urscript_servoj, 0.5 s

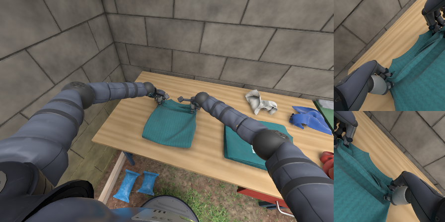R joints 62 5 -80 52 37 -51 49, 680 2 827, -2 0 -100, 99 17 -2, 2, tips 16 36 126, 22 53 126, 2 52 127, -12 47 122, -28 49 109. L joints 74 32 -104 63 63 -32 39, 685 213 826, -2 0 -100, -98 20 2, 0, tips 16 -42 124, 25 -54 127, 3 -53 126, -12 -47 122, -27 -48 109. Torso joints 746. Base. Head 15 50. Camera 123 20 1453, 62 17 -77, 26 -97 0
servoj([1.0884, 0.0951, -1.4043, 0.9025, 0.6509, -0.8964, 0.8538]) # right
rq_move(251) # right
set_thumb([0.016, 0.036, 0.126]) # right
set_index([0.022, 0.053, 0.126]) # right
set_middle([0.002, 0.052, 0.127]) # right
set_ring([-0.012, 0.047, 0.122]) # right
set_little([-0.028, 0.049, 0.109]) # right
servoj([1.2845, 0.5613, -1.8097, 1.1020, 1.0972, -0.5610, 0.6803]) # left
rq_move(255) # left
set_thumb([0.016, -0.042, 0.124]) # left
set_index([0.025, -0.054, 0.127]) # left
set_middle([0.003, -0.053, 0.126]) # left
set_ring([-0.012, -0.047, 0.122]) # left
set_little([-0.027, -0.048, 0.109]) # left
set_torso([0.746])
set_base([0.000, 0.000, 0.0000])
set_head([0.2633, 0.8733])

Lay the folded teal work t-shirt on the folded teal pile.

servoj([1.0759, 0.0932, -1.4076, 0.8925, 0.6239, -0.8761, 0.8800]) # right
rq_move(255) # right
set_thumb([0.019, 0.075, 0.107]) # right
set_index([0.019, 0.031, 0.116]) # right
set_middle([0.005, 0.040, 0.120]) # right
set_ring([-0.013, 0.048, 0.122]) # right
set_little([-0.028, 0.050, 0.109]) # right
servoj([1.2719, 0.5599, -1.8102, 1.0946, 1.0713, -0.5424, 0.7025]) # left
set_thumb([0.019, -0.072, 0.108]) # left
set_index([0.019, -0.034, 0.117]) # left
set_middle([0.005, -0.043, 0.121]) # left
set_little([-0.028, -0.049, 0.109]) # left
set_base([0.000, 0.000, -0.0004])
